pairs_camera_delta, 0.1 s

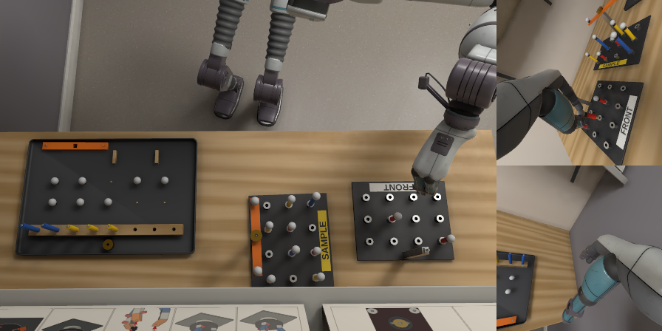R -649 -84 889, -1 27 96, -47 85 -24, 119, tips 21 -14 152, 30 130 154, 6 130 155. L 405 42 1022, 26 55 80, 59 -75 32, 2, tips 21 -42 153, 24 -74 155, 9 -56 79. Camera 1154, 0 -27 -96

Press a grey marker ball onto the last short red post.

R: position x=+0 y=+0 z=+0 | L: position x=+10 y=+10 z=+40 rotation rx=-0.1 ry=+0.1 rz=-0.1 grip=-2 thumb thumb_x=+2 thumb_y=-12 thumb_z=-3 index index_x=+2 index_y=+12 index_z=-3 middle middle_x=+0 middle_y=+0 middle_z=+0
